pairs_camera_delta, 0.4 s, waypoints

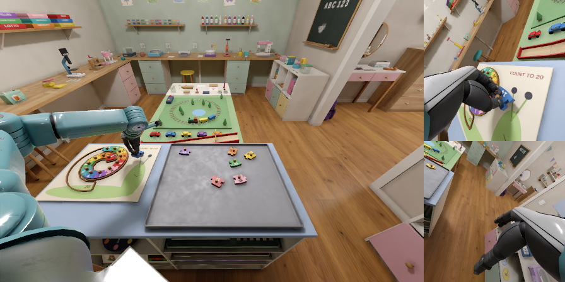R 521 225 11, 0 76 65, 49 -57 66, 96, tips 15 -12 123, 21 106 124, 4 106 125. L -351 46 645, -5 83 56, 86 32 -41, 4, tips 15 -37 124, 24 -56 126, 7 -55 126. Base. Head 29 41. Camera 530, 0 -76 -65

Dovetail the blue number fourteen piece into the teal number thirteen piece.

R: position x=+0 y=+0 z=+0 | L: position x=-108 y=-5 z=+5 rotation rx=-1.4 ry=-24.6 rz=-19.9 grip=-4 thumb thumb_x=+0 thumb_y=-6 thumb_z=-2 index index_x=-1 index_y=+4 index_z=-1 middle middle_x=+0 middle_y=+3 middle_z=-1 | base forward=+0 left=+0 turn_left=+0.0
